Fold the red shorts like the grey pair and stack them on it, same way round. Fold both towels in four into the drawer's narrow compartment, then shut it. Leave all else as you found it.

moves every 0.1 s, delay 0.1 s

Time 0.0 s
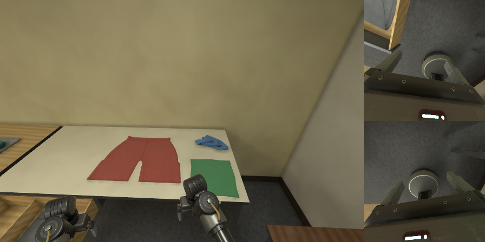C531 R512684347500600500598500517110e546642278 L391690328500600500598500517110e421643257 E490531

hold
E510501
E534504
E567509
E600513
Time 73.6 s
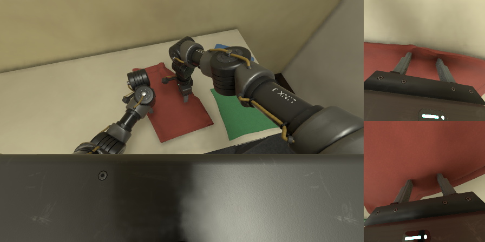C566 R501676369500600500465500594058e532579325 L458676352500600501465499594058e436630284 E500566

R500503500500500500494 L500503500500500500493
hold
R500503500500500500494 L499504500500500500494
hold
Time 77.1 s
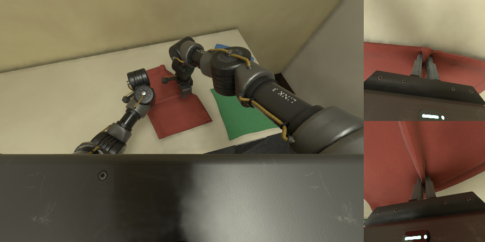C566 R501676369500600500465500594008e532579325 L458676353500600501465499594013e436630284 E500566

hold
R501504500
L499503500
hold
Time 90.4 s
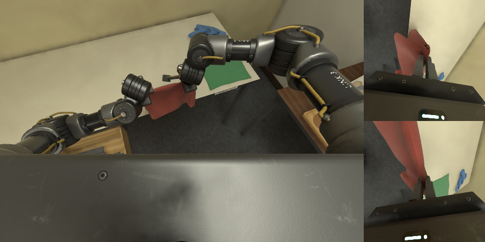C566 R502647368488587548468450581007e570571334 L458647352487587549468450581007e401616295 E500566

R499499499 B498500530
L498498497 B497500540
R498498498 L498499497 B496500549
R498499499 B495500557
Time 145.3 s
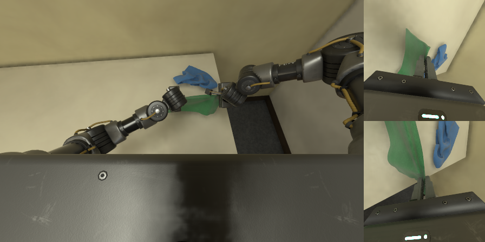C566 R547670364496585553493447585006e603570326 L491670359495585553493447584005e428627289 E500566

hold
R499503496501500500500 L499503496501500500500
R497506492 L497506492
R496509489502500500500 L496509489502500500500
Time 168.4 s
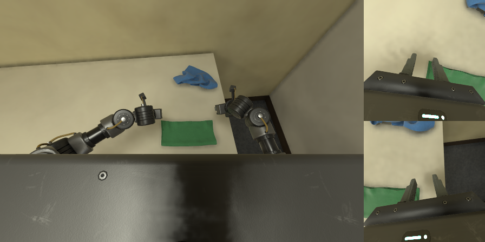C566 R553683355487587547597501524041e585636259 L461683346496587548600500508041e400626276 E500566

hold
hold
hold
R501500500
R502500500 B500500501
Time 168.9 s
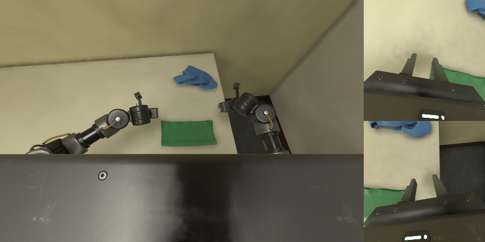C566 R556682357486587548597501526041e586636260 L457682346496587550600500508041e397625276 E500566

L499499500 B500500502
R502500499 L498499499 B501500504
R502500498500501500500 L497500499500499500500 B501500506
R503500497 L496501499 B501500508
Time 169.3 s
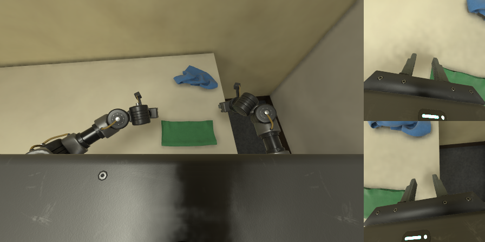C566 R557682357486587548597501526041e586636260 L457682346496587550600500508041e397625275 E500566

R504500496500501500500 L496500499500499500500 B501500509
R506499495500501500500 L496500498 B502500511
R508500494500502500500 L497500498500499500500 B502500512
R509500494500502500500 L497500499e496497502 B502500513
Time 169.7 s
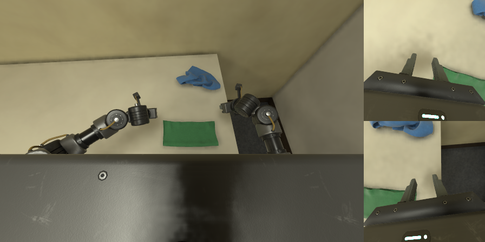C566 R559682356487587548597501525041e587636258 L456682346496587549600500509041e396625275 E500566

R511500493500503500500 L497500499500499500500e497497502 B502500515
R512499492 L496499499 B503500517
R512500490500503500500 L497500498500499500500 B503500518
R514500489500503500500 L497500499 B503500519
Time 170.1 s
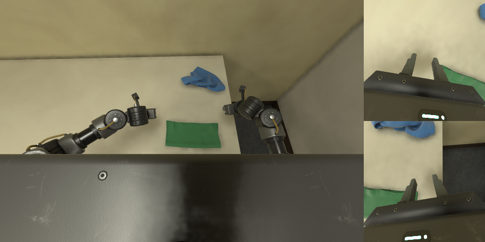C566 R563682353489587548598501521041e588636255 L454682345495587549599500510041e395624275 E500566

R516501489500504500500 L498500499 B503500520
R517500487500504500500 L498499499 B503500521
R518500487500504500500 L498500499500499500500 B504500522
R518500486500504500500 L497500500 B504500522
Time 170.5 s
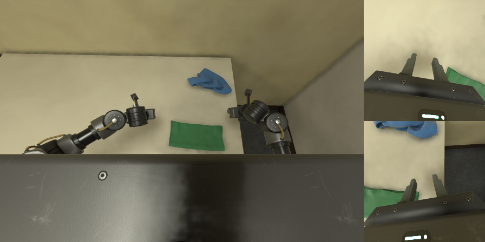C566 R569682349491587549599501517041e591636250 L453682345495587549599500511041e394624274 E500566

R519500485500504500500 B504500523
R519501484500505500500 L498500499 B503500525
R520500483500505500500 L498500498 B504500526
R520500482500505500500 B504500525
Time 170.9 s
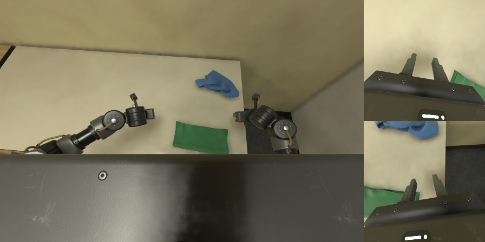C566 R576682343494587549599501511041e593635243 L452682345494587549599500512041e394624274 E500566

R521500481500505499500 B504500525
R520500481500505500500 L499500500 B504500526
R520500481500505500500 L499500499500499500500 B504500527
R520500480500505500500 B504500526
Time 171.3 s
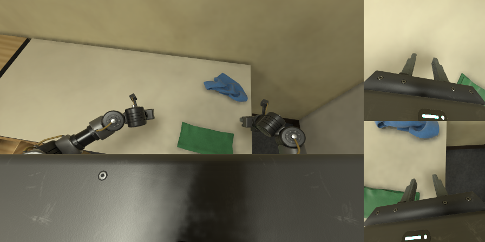C566 R584682336497587550600501504041e596634235 L452682344494587549599500512041e393624273 E500566

R521500479500506500500 B504500526
R520500478500506500500 B504500526
R519500479500505500500 B504500526
R519500479500505500500 B504500526
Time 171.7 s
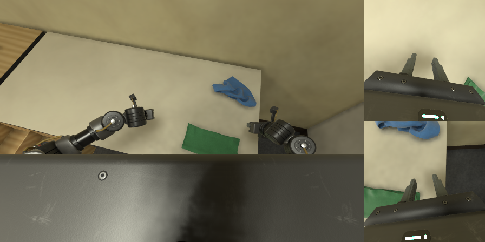C566 R592682328501587550600501497041e598632227 L452682344494587549599500513041e393624273 E500566

R518500478500505500500 B504500525
R518500478500506500500 L501500501 B504500524
R517500478500505500500 B504500523
R517500478500505500500 L502499501500501500500 B504500523
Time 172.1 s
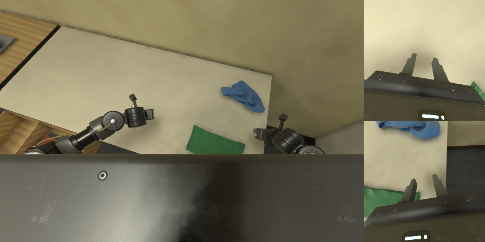C566 R599682319504587550599501490041e600630218 L452682344494587549599500513041e393624273 E500566

R516500479500505499500 B504500522
R515500480500505499500 L502500500 B503500521
R513500480500505500500 L502500500 B503500520
R513500480500505500500 L502500501 B503500519
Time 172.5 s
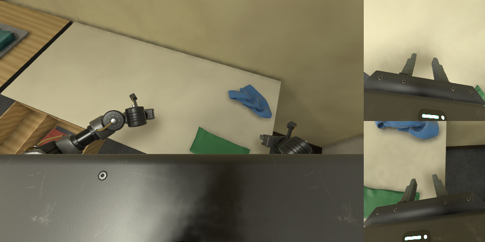C566 R605682311508587549599500483041e601627210 L452682345494587549599500512041e393624274 E500566

R512500481500504500500 L502499501 B503500518
R511500483500504500500 L503500501500501500500 B502500516
R510500484500504500500 L503500501 B502500514
R510500484500504500500 L503500501500501500500 B502500513
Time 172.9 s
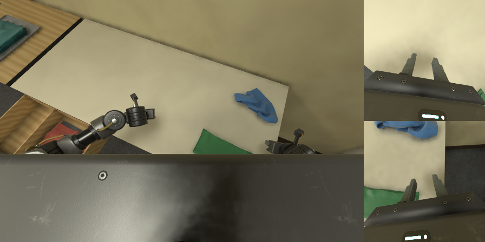C566 R610682304511587549597501478041e601624203 L453682345495587549599500512041e394624274 E500566

R508500485500503500500 L503500501 B502500512
R507500487500503500500 L503500501500501500500 B502500511
R506500489 L503500502 B502500508
R506500490500502500500 L503500502500501500500 B501500507
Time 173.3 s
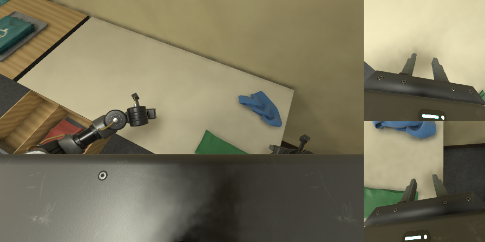C566 R613682298513587548596501473041e600621198 L454682345495587549599500510041e395624275 E500566

R505500491500502500500 L504500502 B501500505
R504500493 L504500501500501500500 B500500504
R503500494500501500500 L504499501
R503500496500501500500 L503500501500501500500
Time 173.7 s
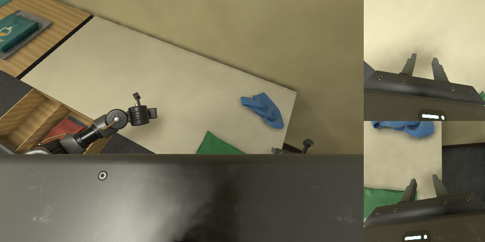C566 R615682295514587548596501471041e599620195 L456682346496587550600500509041e396624276 E500566

R502500497 L503500501
R501500498500501500500
L502500500
R500500499
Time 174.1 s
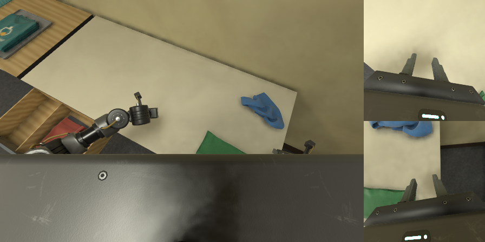C566 R616682293515587548595501470041e599619194 L457682346496587550600500508041e397624276 E500566

hold
hold
R502497509 L499497502501502500500
R504494518 L499494504502503500503
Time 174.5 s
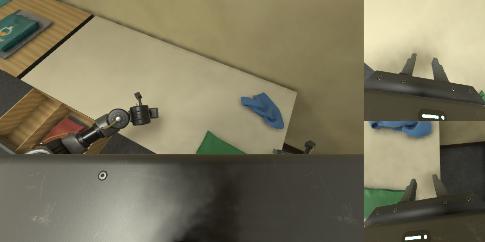C566 R616682293515587548595501469041e599619194 L457682346496587550600500508041e397625276 E500566

R506491527 L498492505503504499500
R506491530 L498491506503505499505
R507489533501500500500 L497489507503506499500
R506489534501500499497 L498488507504506499500
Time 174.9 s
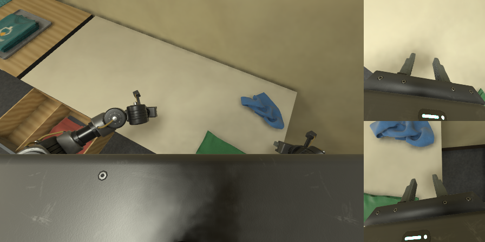C566 R618679303515587548595501469041e605621202 L457679348500585553600499502046e394622277 E500566

R506489536 L497488507504506499500
R506489539 L497488507504507499505
R507489542 L497487508504508499500
R506490543501500500500 L497487509505508499503
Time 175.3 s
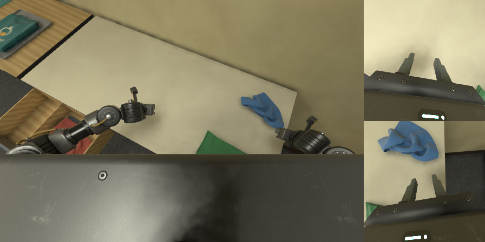C566 R621675318516586548595500469038e611624217 L456674351506582557600497493051e389619278 E500566

R506490544 L497486509505508499500e485487506
R505491543 L497486509505507499503
R505491546 L496485509505508499500
R505493545501500499500 L497486508505508499500
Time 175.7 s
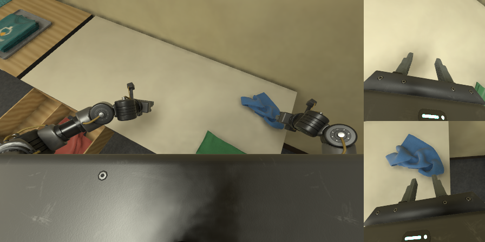C566 R623671335516586549595500469038e615625235 L455669355513578561598497483057e384615280 E500566

R505493546 L497485509505508499500
R504494545 L497485509505508499505
R504495544 L497486509505508499500
R503497543499501500500 L497486508505508499500
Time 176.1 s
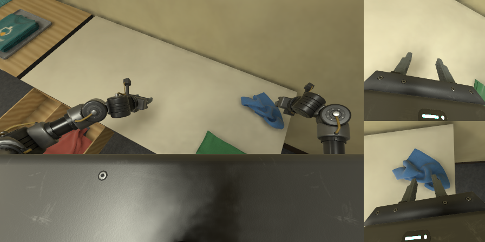C566 R625669353516585550595500469038e615625252 L453663358521574565596498472062e379611280 E500566

R503497543 L497486508504507499500
R501497542499500501500 L497486508504507499505
R501497540499500501500 L497488508504507499500
R500497537498500501500 L497489507504506499500
